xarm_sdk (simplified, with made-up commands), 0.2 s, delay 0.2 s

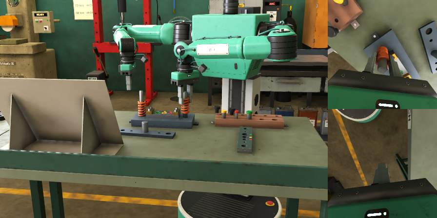R 355 -399 90, 0 1 -100, 92 40 0, 0. L 483 -4 102, 1 0 -100, 93 -37 0, 31. Base. Camera 1749 728 474, -80 -53 -27, -55 84 -2
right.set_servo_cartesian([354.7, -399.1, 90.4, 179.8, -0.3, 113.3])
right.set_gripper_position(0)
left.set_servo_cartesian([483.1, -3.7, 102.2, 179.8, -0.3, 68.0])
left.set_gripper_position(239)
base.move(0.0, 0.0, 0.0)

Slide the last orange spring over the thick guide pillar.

right.set_servo_cartesian([354.4, -399.1, 90.9, 179.8, -0.2, 113.3])
left.set_servo_cartesian([482.8, -2.9, 78.9, 179.7, -0.3, 68.0])
left.set_gripper_position(0)
